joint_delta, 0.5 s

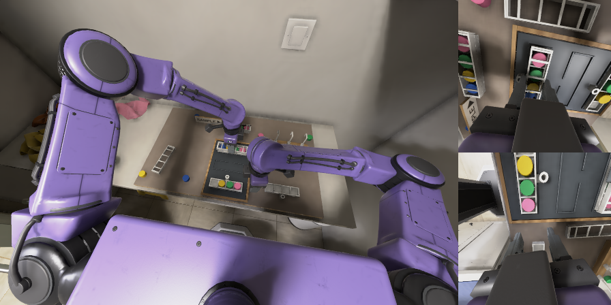R joints 76 35 92 128 -66 -113 33, 328 -50 83, 0 1 -100, 99 13 0, 51. L joints 123 5 36 95 -33 -52 -23, 488 52 57, 0 -3 -100, -100 2 0, 35. Torso joints 778. Base. Head 9 59. Camera 117 10 629, 51 8 -86, 15 -99 0

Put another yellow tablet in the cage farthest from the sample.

R466695515571469529444500 L499500500499500500499494 B500500500 E500500
